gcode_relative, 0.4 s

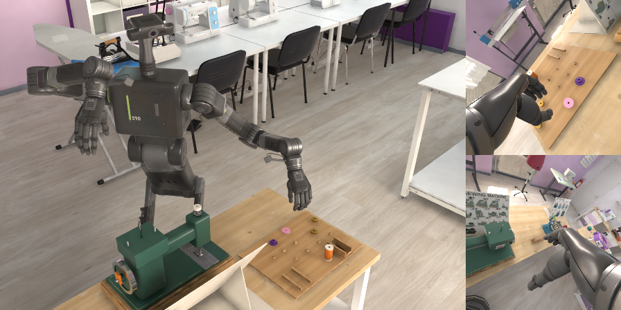R 503 9 537, 0 0 -100, 100 0 0, 96, tips 15 -12 123, 21 106 124, 4 106 125, -13 107 122, -28 104 102. L 193 613 133, 0 -4 -100, -88 -47 2, 34, tips 15 -22 124, 21 -72 125, 4 -71 126, -12 -72 122, -28 -74 109. Base. Camera 1712 638 1280, -84 -15 -52, -17 99 -1

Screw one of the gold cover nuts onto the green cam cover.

T1 G91 G1 X-0.4 Y0.1 Z0.1
T2 G91 G1 X-42.9 Y58.2 Z-52.4 A1.1 B-0.2 C0.8 S34.3
